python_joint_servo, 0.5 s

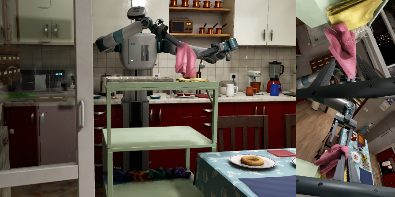R joints 86 13 -64 76 -90 58 -46, 761 146 1386, 29 79 -55, 88 1 47, 7. L joints 72 41 -48 54 132 -87 94, 753 260 1320, 6 -95 -30, 98 0 21, 70. Torso joints 898. Base. Camera 2793 -467 1301, -97 20 -12, 20 98 1
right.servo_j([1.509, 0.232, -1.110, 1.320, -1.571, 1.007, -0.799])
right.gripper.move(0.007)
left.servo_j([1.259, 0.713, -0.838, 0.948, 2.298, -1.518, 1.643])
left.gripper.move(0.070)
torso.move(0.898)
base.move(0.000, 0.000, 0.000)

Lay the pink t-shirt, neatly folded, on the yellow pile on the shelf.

right.gripper.move(0.004)
left.servo_j([1.243, 0.703, -0.836, 0.983, 2.290, -1.483, 1.656])
